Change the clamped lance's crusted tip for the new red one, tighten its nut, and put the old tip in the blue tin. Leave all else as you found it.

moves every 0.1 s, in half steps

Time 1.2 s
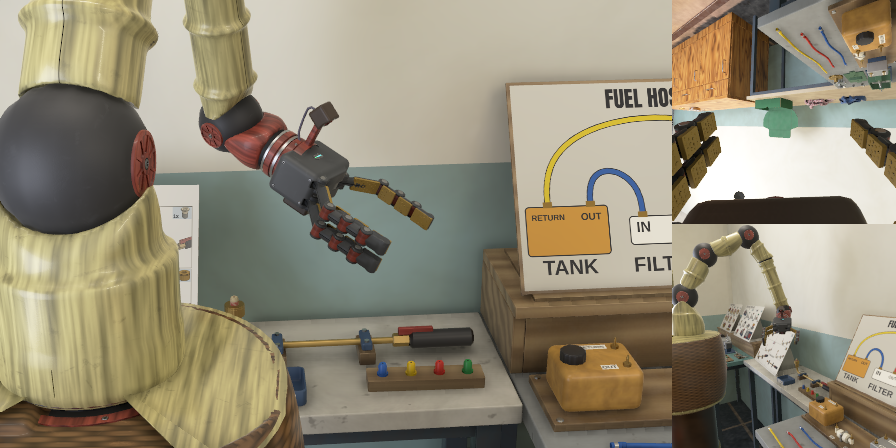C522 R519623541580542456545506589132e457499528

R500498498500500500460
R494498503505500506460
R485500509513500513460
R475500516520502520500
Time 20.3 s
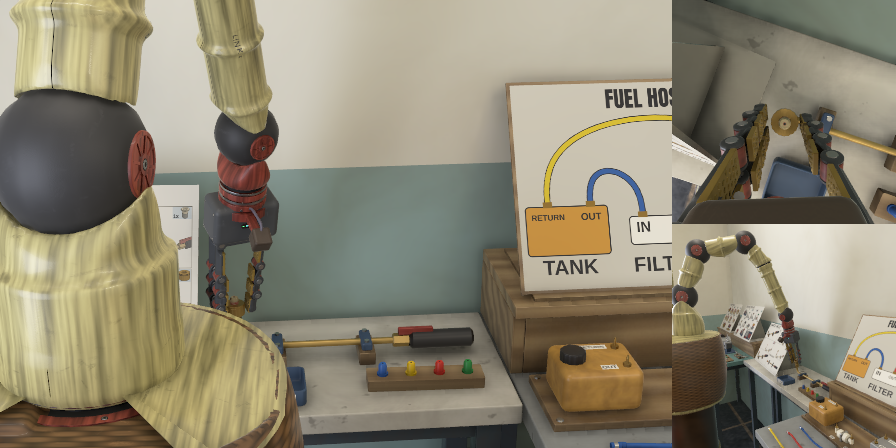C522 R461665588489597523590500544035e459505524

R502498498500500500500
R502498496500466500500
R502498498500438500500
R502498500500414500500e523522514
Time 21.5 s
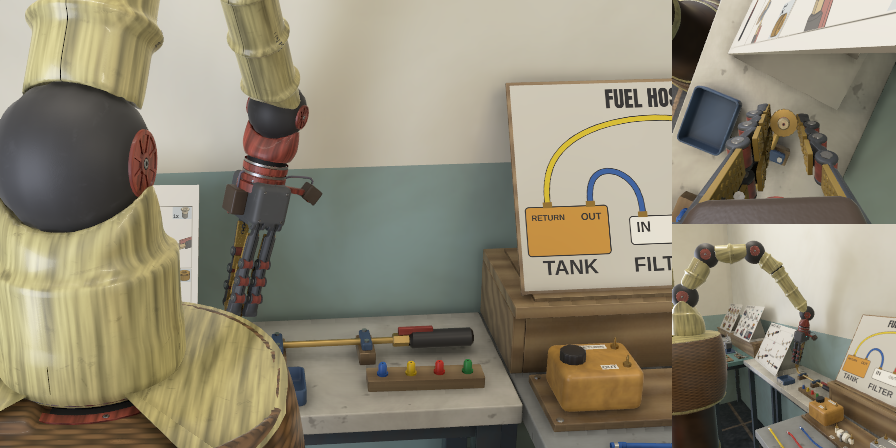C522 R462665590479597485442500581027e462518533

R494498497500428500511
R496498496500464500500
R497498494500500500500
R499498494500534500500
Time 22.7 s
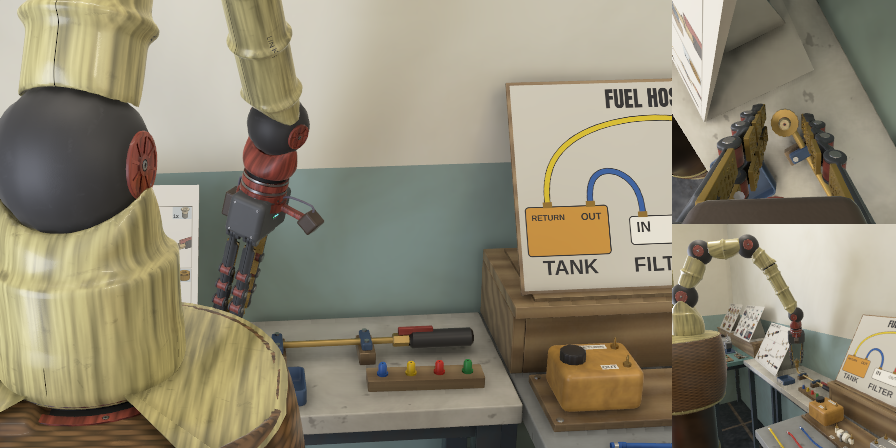C522 R461665589477597512547500588038e463510525

R495496494500604500462
R495496494500590500500
R497498494500570500500
R498496498500536500500
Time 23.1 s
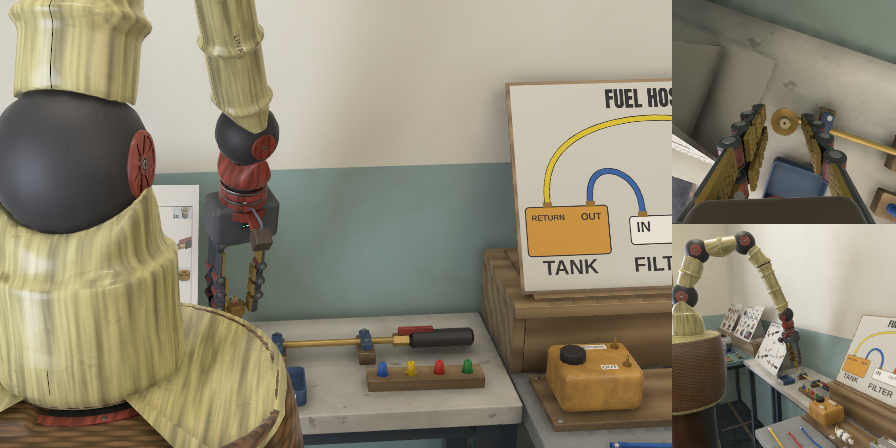C522 R461665588490597524592500539037e459506523

R500498498500500500500e499500514
R504498500500466500500e511508513
R502498498500438500500
R502498500500414500500
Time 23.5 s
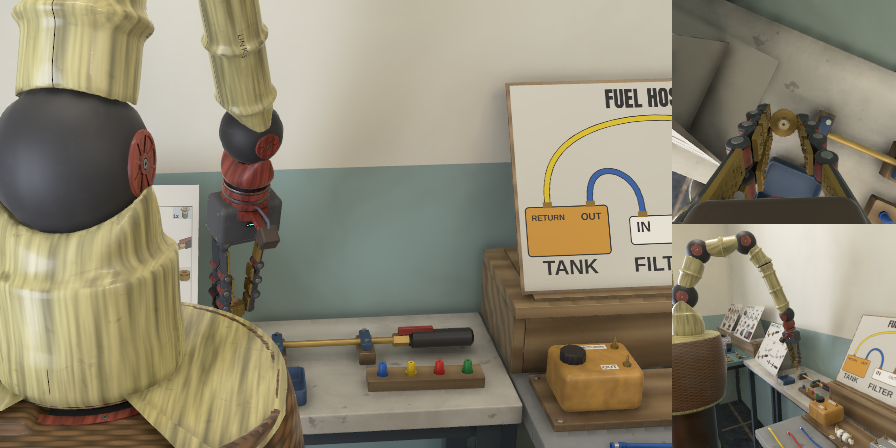C522 R461665588485597521582500557027e460506524

R502498500500400500500
R500496500502394500500
R498498500502392500500
R498498500502392500500
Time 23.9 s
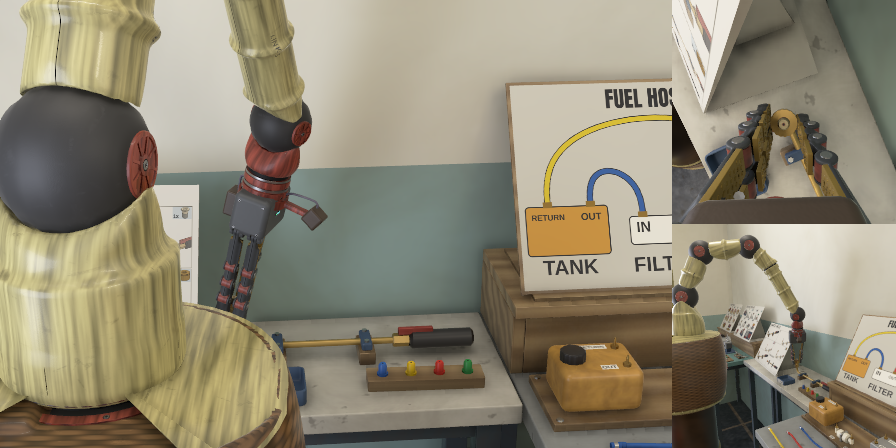C522 R462665589475597504518501598027e464512527

R496498500502394500500
R494498501502394500500
R494498499502396500500
R494498499502410502500
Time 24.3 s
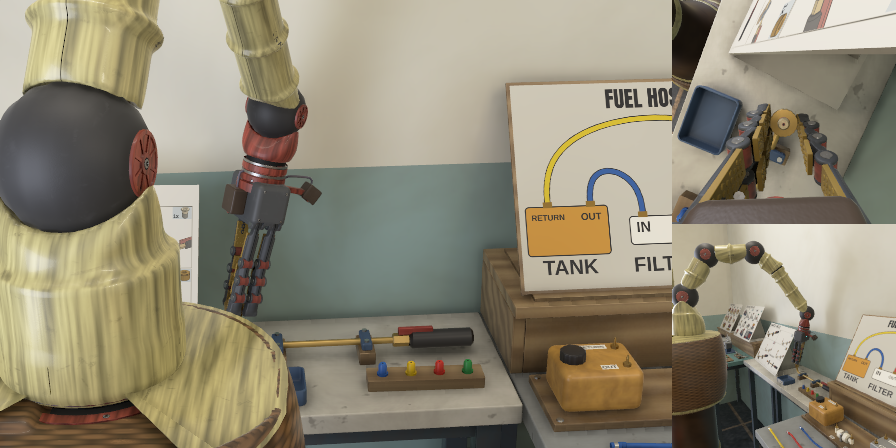C522 R462665590480597484441501581027e462518533

R494498497502428502500
R496498496502458502500
hold
R497498494500498502500
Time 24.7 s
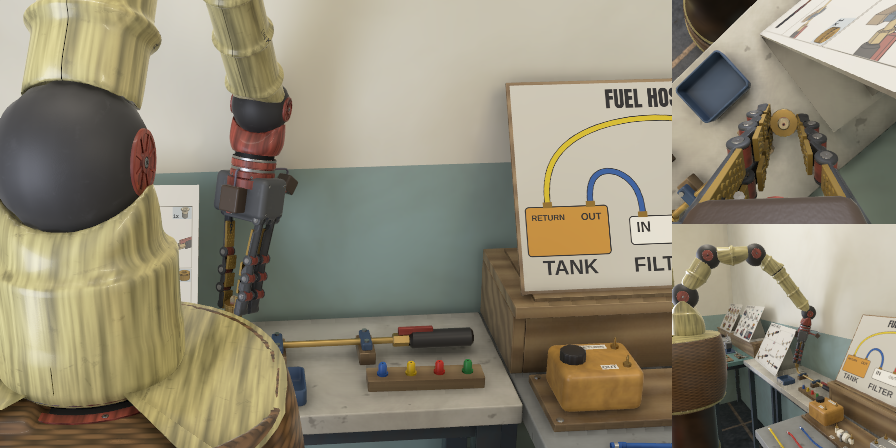C522 R461665591486597479417500556027e459520535

hold
R497498494500502500511
R497498494500506500500
R497498494500514502500
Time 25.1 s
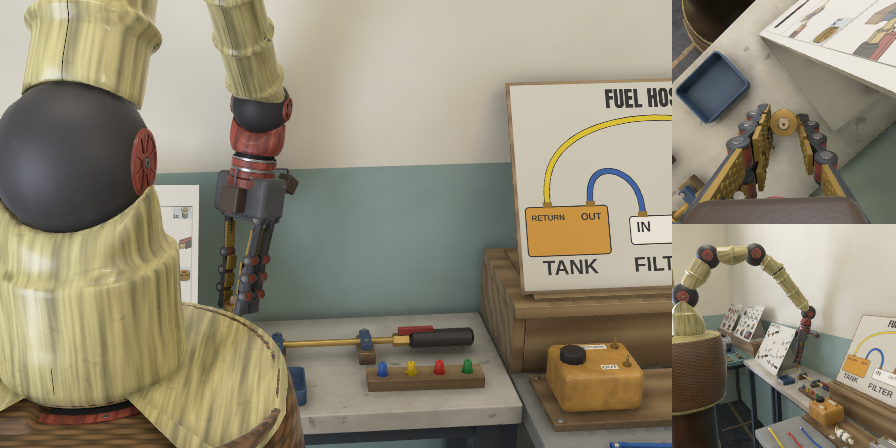C522 R461665591485597479419500558027e459520535

R499498494500536502500
R500496496500560500500
R502496496500584500500
R504498496500600500500
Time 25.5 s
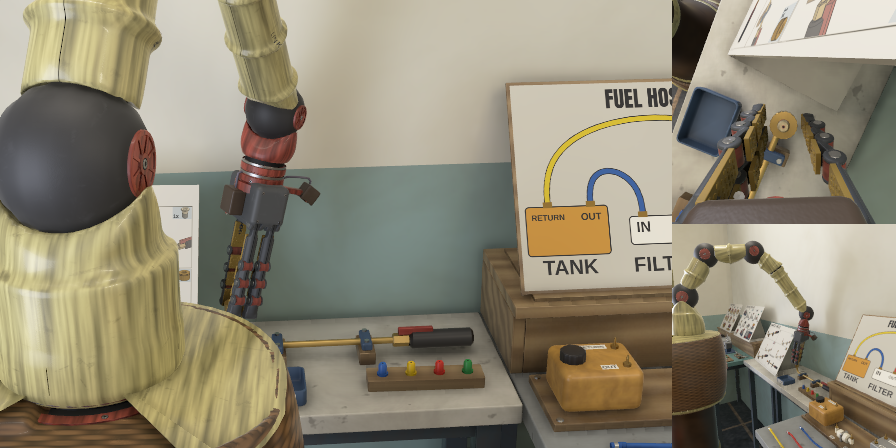C522 R461665590477597489458500591038e462517532

R503496492500606500500
R501494494500606500500
R499496492500606500500
R497498494500606500500
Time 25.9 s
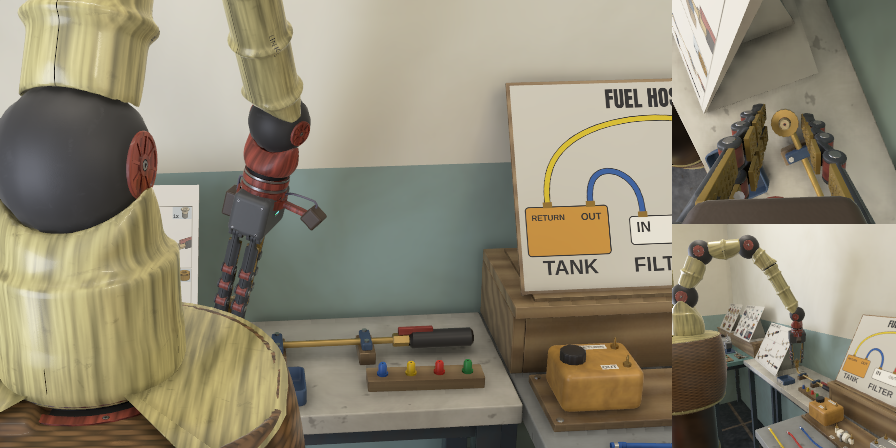C522 R461665589476597509538500593038e464511526

R495498494500606500500
R495496494502604500462
R497496494502590500500
R497496494500570500500
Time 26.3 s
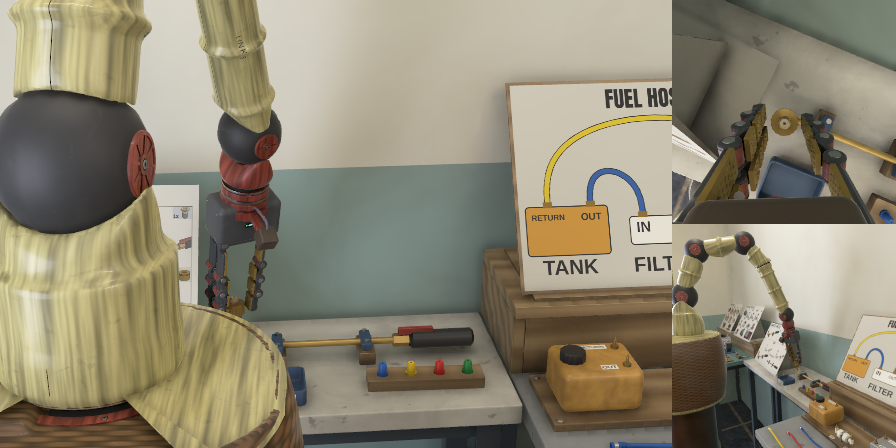C522 R461665588489597524590499544038e459506522

R498498498500536500500
R500500498500500500500
R504496498500466500500e513510507
R502496498500438500500
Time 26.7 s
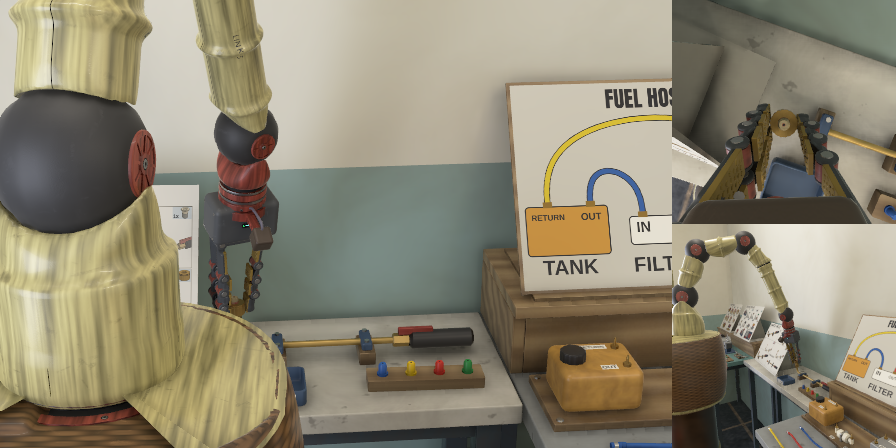C522 R461665588487597523586499551028e459506523

R502496498500416500500
R502496500500400500500
R502496500500394500500
R500496500500394500500e511532535
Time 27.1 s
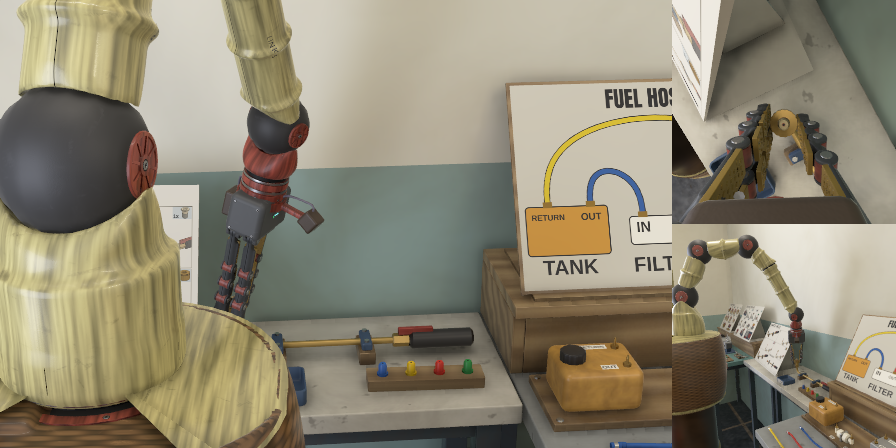C522 R462665589475597507528500596027e464511525

R498496500502394500500
R496496500502394500500
R496496500502394500500
R494496499502396502500
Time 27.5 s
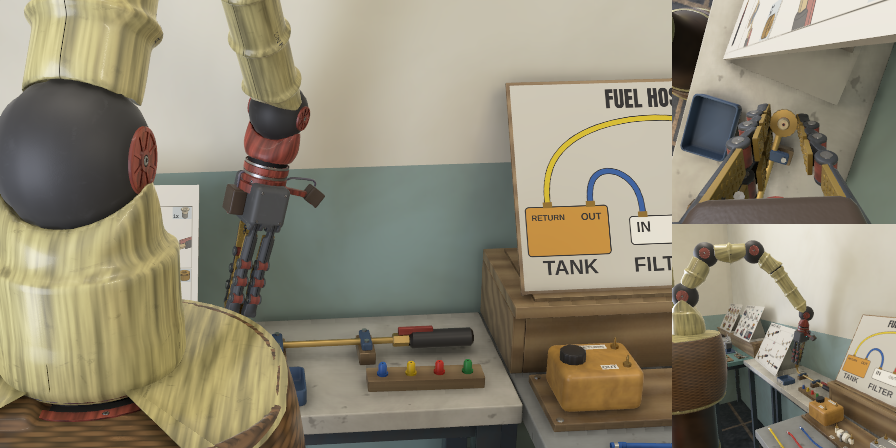C522 R462665590478597486449501586027e463517532

R494496499502410502500
R496496496502430502511
R496496496502464502500
R497496494502500502500
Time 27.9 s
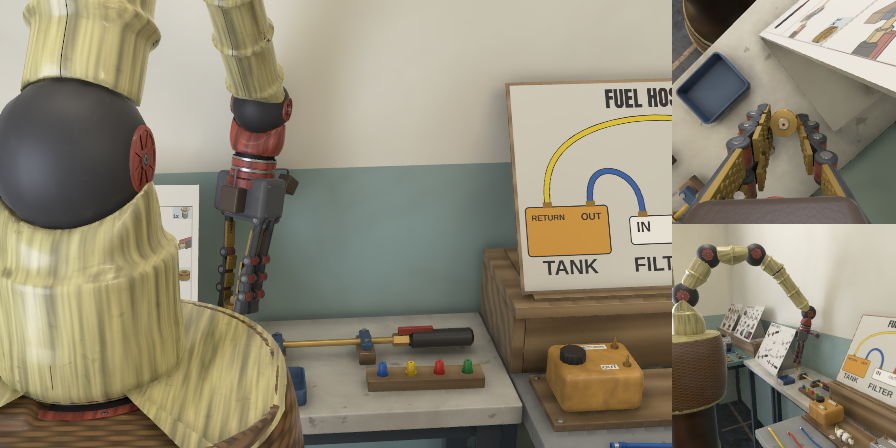C522 R461665591486597479418501558027e459520535

R499496494500536502500
R499496494500562502500
R502496496502586500500
R504498496500602500500
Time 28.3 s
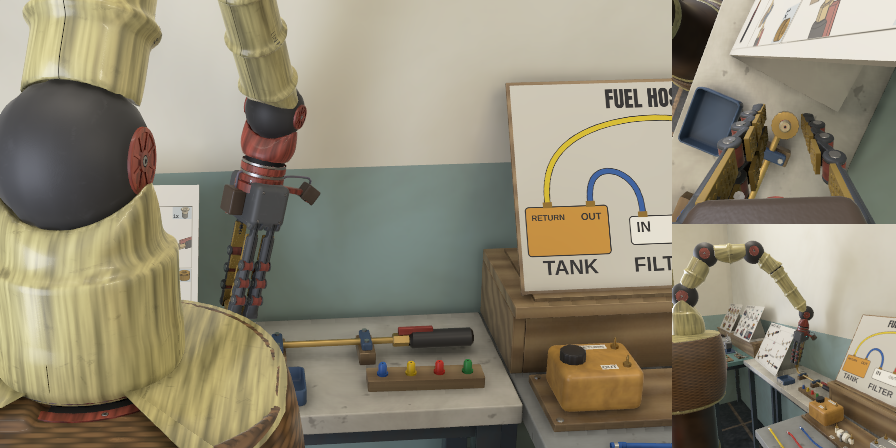C522 R461665590477597489458500591038e462517532

R502498496500606502500
R501498494500608500500
R499496494500608500500
R497496492502606500500
